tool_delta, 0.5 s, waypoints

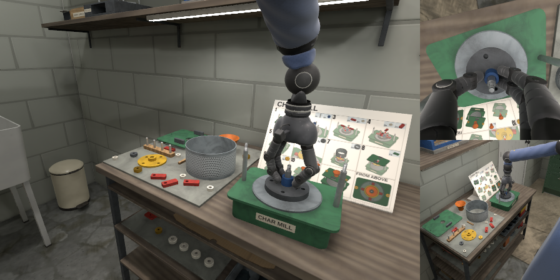R 218 317 561, 1 100 0, -65 0 76, 27, tips 0 -25 176, 15 24 177, -15 25 178. Base. Camera 433, 0 35 94, 100 -1 0

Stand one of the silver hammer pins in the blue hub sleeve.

R500500493500500500503t500497500i500500500m500500500 B500500500
